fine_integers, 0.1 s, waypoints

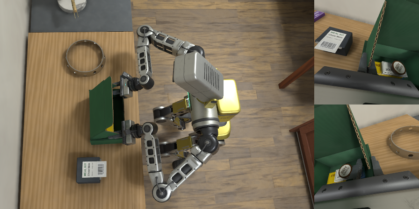R 482 -120 132, 86 -4 -52, -6 -100 -2, 28. L 486 120 133, 86 -1 -51, -2 -100 -1, 2. Base. Camera 477 473 1650, -14 -31 -94, -99 9 12
48163,-11987,13200,27233,-967,15417,2839,48637,12037,13341,27250,-248,15575,238,0,0,0

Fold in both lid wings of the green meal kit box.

45516,-11981,13448,27259,-981,15433,2839,48618,12008,13296,27280,-257,15587,0,-1,-9,1
